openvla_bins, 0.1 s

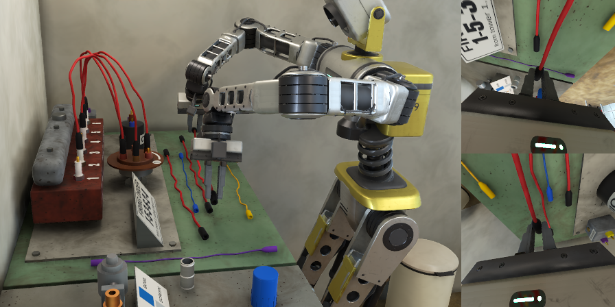R -114 -80 1647, -10 73 67, -99 -1 -14, 15. L -38 90 1176, -5 100 -6, 98 6 19, 15. Base. Camera 608, 4 -93 -35

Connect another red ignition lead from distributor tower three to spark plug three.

124 119 123 115 129 126 1 118 115 125 139 120 133 1 128 128 128
